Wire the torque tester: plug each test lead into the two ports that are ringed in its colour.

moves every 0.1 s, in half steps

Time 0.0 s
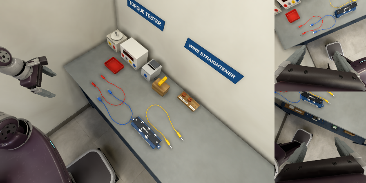C562 R495660211517594530597490477094e437560210 L409652335529595513516509402094e373560273

hold
B503503501
B510512504
B519524508
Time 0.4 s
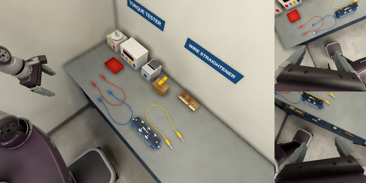C562 R496660214517593531597490477094e437560213 L409651337529595514517509402094e373560275

B527534511
B533542513
B536545514
B536545515
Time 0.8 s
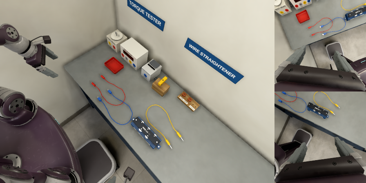C562 R496660245516594531598489482094e438560236 L405652365529595514521508403094e372560297

B532541514
R500500490 B527534511
L499496491 B519524508
B510513504
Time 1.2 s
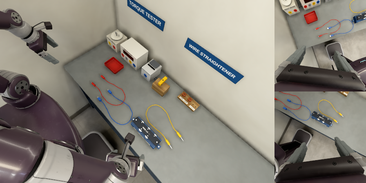C562 R496660265515594531598490484094e438560257 L401652382528595515524508403094e370560314

hold
hold
hold
hold
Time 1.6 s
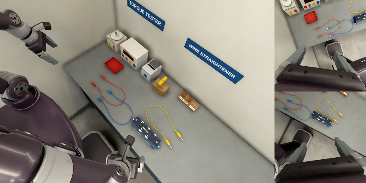C562 R496660263515594532598490484094e438560258 L401652380528595516524509403094e369560315

hold
hold
hold
hold
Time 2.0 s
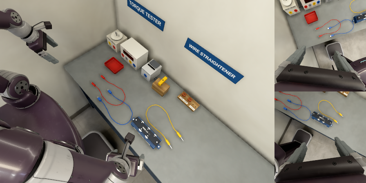C562 R496660265515594532598490484094e438560258 L401652381528595515524508403094e369560316

hold
hold
R500504500 L500504500
R500516503e500516500 L500516503e500516500
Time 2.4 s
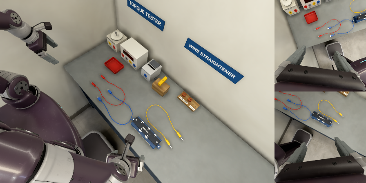C562 R496661264515594532598490484094e438560258 L401653381528595515524509403094e369560316

R500530503e498534501 L500532503e500534500
R500544500e500544500 L500544500e501542502
R500550500e506544498 L500550500e502542506
R500548500e506542498 L500548500e501542504
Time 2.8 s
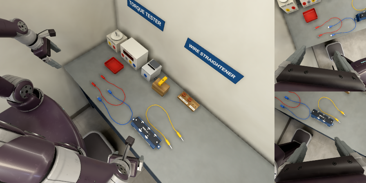C562 R496671264515594532598490484094e439568258 L401663381528595515524508403094e370568317

R500544500e502542499 L500544500e500542500
R500540500e500540500 L500540500e500542500
R500538500e498542501 L500540500e500542500
R500538500e498542501 L498538501e499542498
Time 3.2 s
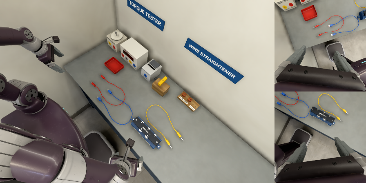C562 R496679264515594532598490484094e439577258 L401671381528595515524509403094e370577317

R498536501e496542501 L498536501e499542496
R498526501e490538503 L500526500e497540490
R500510500e491522501 Le497522492
hold
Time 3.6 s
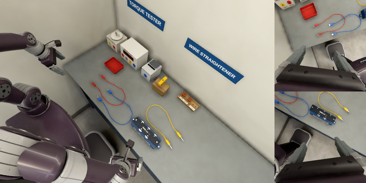C562 R496685264515594532598490484094e438585258 L401676381528595515524509403094e369585315

hold
hold
hold
R506510488489488495460 L538498522510510493460
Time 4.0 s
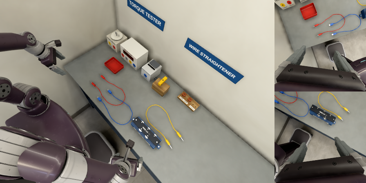C562 R496685264515594532598490484094e438585258 L401677381528595515524509403094e369585316

R513520476480478492460 L576494544517520486460
R519522474476474490460 L593492552522524482460
R521518475475472489484 L603492552524524483480
R523516477476470490500 L606492550527524486500
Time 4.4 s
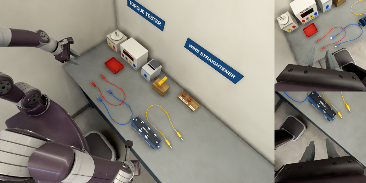C562 R500690258517597517598481509038e442585258 L423675392542587524507523403038e372584327

R524514478477470489500 L607496544529522489500
R525512480477472489500 L608504538530520491500
R527510483479472488500 L608510531529518496500
R528508488479470488500 L606522521530516504500
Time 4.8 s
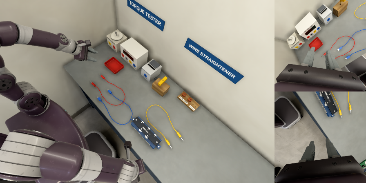C562 R506692254523597506591476534038e446586257 L446678400549580535494543410038e381586339

R529508489481470487500 L600532510529514509500
R527506493485472489500 L583536495525512514500
R524504495486476490500 L566540485520510518500
R523502498486476490500 L553544477516508523500
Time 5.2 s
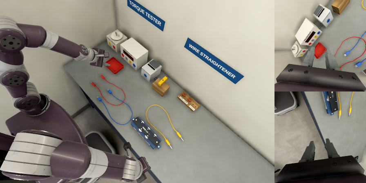C562 R512694253530595499580475554038e449587257 L462687399543579545481556420038e397590346

R526502501485472489500 L542552465515510528500
R530502504485470486500 L532558455513510532500
R532502507485468486500 L519560447512510534500
R531500512486468488500 L507558444508510536500
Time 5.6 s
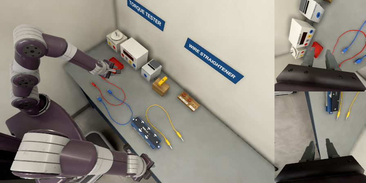C562 R520695254539592497563476574038e453588258 L468700389526583550461556427038e413596345

R529500516486466488500 L497556441505512535500
R528500519488466486500 L490554438504512537500
R528498522488466486500 L484550436501510536500
R527498527488466486500e503514505 L478548435499510537500e526518484
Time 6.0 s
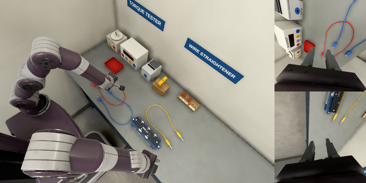C562 R526695258547588499542478588038e456589258 L467710377508585551443546432038e424603339

R525500531490466485500e499518506 L472544434499512537500e540532467
R522498534491466484500e503514505 L468542434499510537500
R519498538492466486500 L464538435497510537500
R517500542491466487500 L460536433494510536500
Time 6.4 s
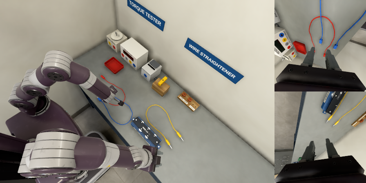C562 R532695266556582507513483598038e457592259 L459721361486585551425524438038e432610332

R514500544494466487500 L458532434494510536500
R512498545494466487500 L457526440494510533500
R509500547494464487500 L463520448492508527500
R506500550495464486500 L471514462495506521500
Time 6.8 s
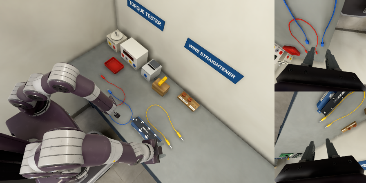C562 R535696276561578518485489598038e460594261 L451726348469582549418503443038e437616324

R501500553495464486500 L483508480496504512500
R499500554496464488500 L491502494
R496500557499464488500
R493500556499464488500
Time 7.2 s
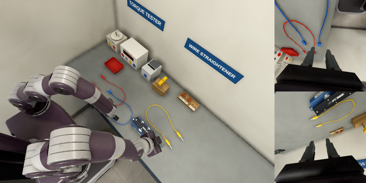C562 R536696288561573532458494591038e463595263 L450727347467581549417500444038e438618322

R488500555499464488500
R485500555501464487500
R483500552502466489500
R483500542501474492500
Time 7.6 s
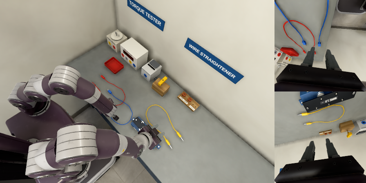C562 R533696299556568547437499577038e466597264 L450727347467581549417500444038e438618322

R487500524499484496500
R491500511500492497500
hold
hold
hold
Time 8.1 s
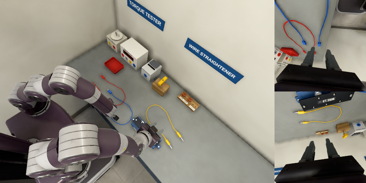C562 R532697302555567550433500574038e467598265 L450727347467581549417500444038e438618322

hold
R496496501
L496498501
R496496501
hold
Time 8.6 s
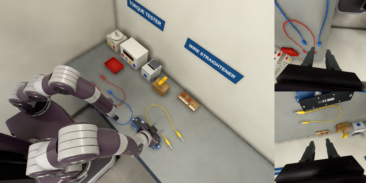C562 R532696302555567550433500574038e467598265 L450726347467581549417500444038e438618322

hold
L488512521
L479526539
L476528542
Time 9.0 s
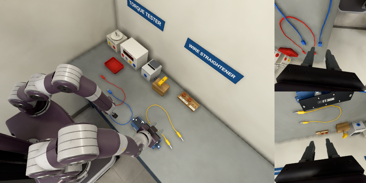C562 R532696302555567550433500574038e467598265 L447730352467581548417500444038e439619325

L478522535
L485512520
L493504507
hold
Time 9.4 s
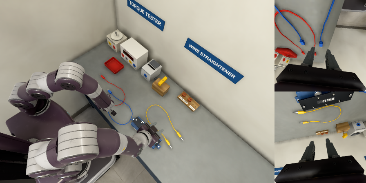C562 R532696302555567550433500574038e467598265 L445733356467581548417500444038e440621328

hold
hold
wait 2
L488514514508490504491
L479530525515480511500
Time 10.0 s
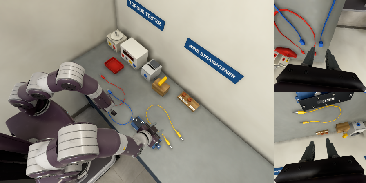C562 R532696302555567550433500574038e467598265 L444734357464579549419500442030e442623329

L475536527516480513500
L477536526514482512500
L482534520507490507500
L485530513
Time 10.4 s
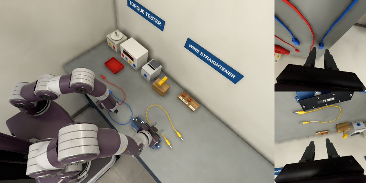C562 R532696302555567550433500574038e467598265 L440742363451571551427499432029e447635332

L490524507
L495516503
R497498500 L498508501
hold
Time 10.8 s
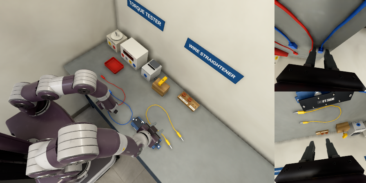C562 R532696302555567550433500574038e467598265 L439746364452571551427500432029e448639333

L497500500
L497500500502500499471
hold
L497498500500500500500
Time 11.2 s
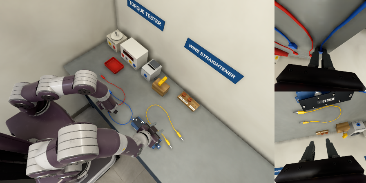C562 R532696302555567550433500574038e467598265 L439746364452571552427500432015e448639333

hold
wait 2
R472510522498500501500 L495462503
R445520547497502502500 L490428510500502500500
R428524558497504502500 L480428517500514500500
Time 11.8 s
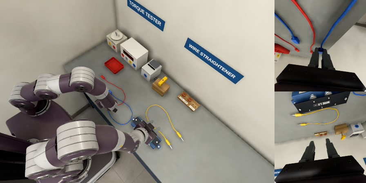C562 R527699306555568549433500574038e464598268 L439739364453571552426500433015e446631333

R422526563498504504500e479508539 L471444525500526500500
R422528563496504505500e482508544 L469458532499532498500
R422530563496502505500e482510550 L469466536496536498500
R423530564498502504500 L465474537496536498500
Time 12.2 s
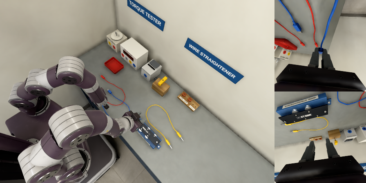C562 R510705320554571545435500576038e459600277 L433729371467573560413500451015e439619335

R423526564498504504500 L462478537495534496500
R422526563496504505500 L461482538493534497500
R420528564496502505500 L462484539493536497500
R423528564499502506500 L463486538492536499500
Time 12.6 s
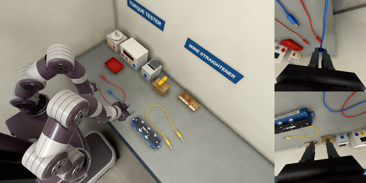C562 R494712334553574541438501578038e453604291 L425725380485577562403500476015e431612342

R425528563499502506500 L463488538492536499500
R425528563498504504500 L463490538492536499500
R423528564498504504500 L463490538493536500500
R424530566499502506500 L463490538493536500500
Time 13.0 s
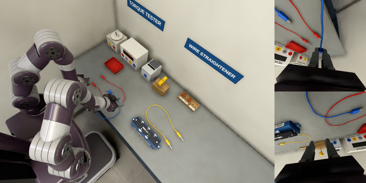C562 R477719348552576538440501580038e444609305 L417724388502581558400500503015e419607356

R426532565499502506500 L463490538496536501500
R428532564499502506500 L463490538497536500500
R429532563497504507500 L464492535498536501500
R430534564 L462492537501536502500
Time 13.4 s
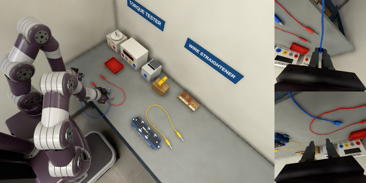C562 R463725360551578536442501581038e433616316 L410722396515583554404501526015e402605369

R436536562499502506500 L462492537504536499500
R453532551499502506500 L464492535509534496500
R468526538 L466492532514532492500
R482514520501500502500 L468492528517530490500
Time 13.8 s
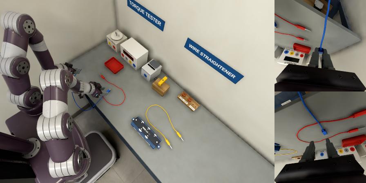C562 R450734373549581533444501583038e427625324 L402721405533579551415500553015e383606378

R495504506 L473492524517530490500
R500500500 L489492513513530491500
L506494498507528493500
L511494495505518497500
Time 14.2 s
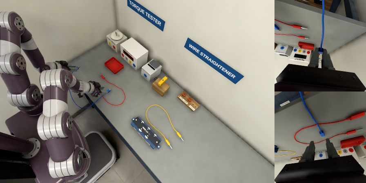C562 R449734375549581533444500583038e426626325 L399720408549571549429500571015e370609383

L508496494502510499500
Le497502461
hold
hold
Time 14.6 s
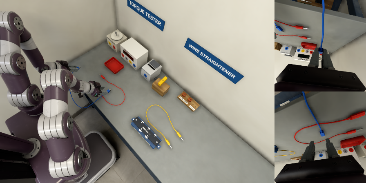C562 R449734375549581533444500583038e426626325 L400719408552571548432500574015e369609383

hold
hold
R504498495 L502498496
L504498495
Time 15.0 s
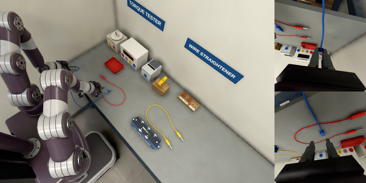C562 R450734374549581533443500582038e426626325 L400719408552571548432500574015e369609383

hold
Le498500460
Le498502460
hold
hold
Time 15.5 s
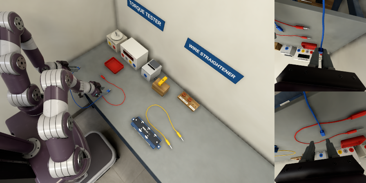C562 R450734374549581533444500583038e426626325 L401719408552571548432500574015e370609383

hold
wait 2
R505512507505490494500
R506526515510480486500
R508532519513478484500
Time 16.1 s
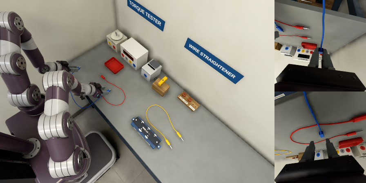C562 R451738377551576541436501577038e426630326 L401719408552571548432500574015e370609383

R507534517514478485500
R506532513509486491500
R506528508505494497500
R505522504503498500500
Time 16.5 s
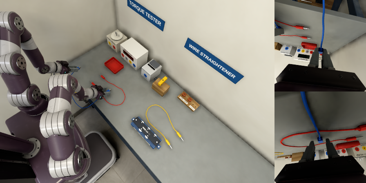C562 R452745380551571549430500572038e426639328 L401719408552571548432500574015e370609383

R503516500
R502508499
R500502497
hold
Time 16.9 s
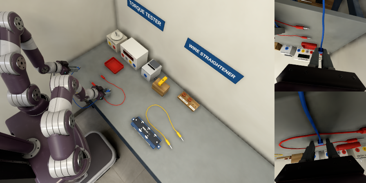C562 R453747380550571550430500571038e427641329 L401719408552571548432500574015e370609383

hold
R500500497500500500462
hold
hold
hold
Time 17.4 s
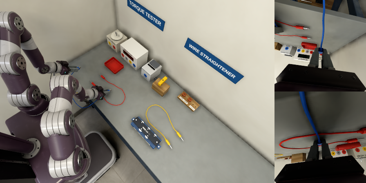C562 R453747380551571549430500571015e427641328 L401719408552571548432500574015e370609383

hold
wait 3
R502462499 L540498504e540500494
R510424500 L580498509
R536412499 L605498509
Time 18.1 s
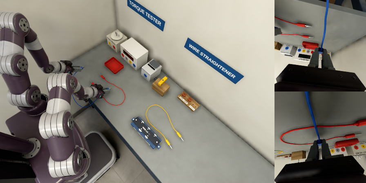C562 R453739380550571550430500571015e428634326 L409720409552571547432500573015e379609382

R562418498500502500500 L612496509
R583434500 L613496508
R594452502 L613498508500500497500
R603466500500504500500 L613498508
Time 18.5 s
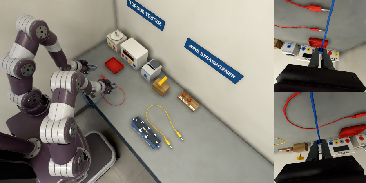C562 R470725380550571549430500572015e439622321 L433720411552571548432500573015e399610377

R606474501 L612496509
R607480502500502497500 L612496509
R607484502500502497500 L612496509
R606486504 L611498512
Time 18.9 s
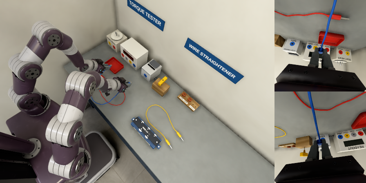C562 R494721381551571548432500573015e454621318 L457720414552571548432500573015e413613371

R599490505500502500500 L609500516
R581494506 L607500522
R558496505 L600500527
R534496503502502499500 L575500526
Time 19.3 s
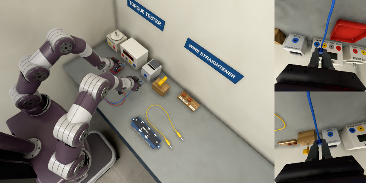C562 R511720383552571548432500574015e464624317 L478721418551571548432500573015e423620369

R514496500 L548500522
L527498518
R497498500 L518498512
L509498506
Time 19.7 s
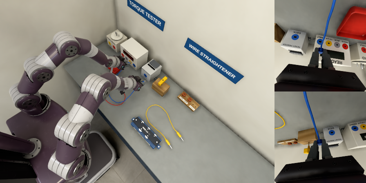C562 R514720383552571548433500574015e465624317 L489722423552571548432500573015e426624370

hold
L500498500
hold
hold
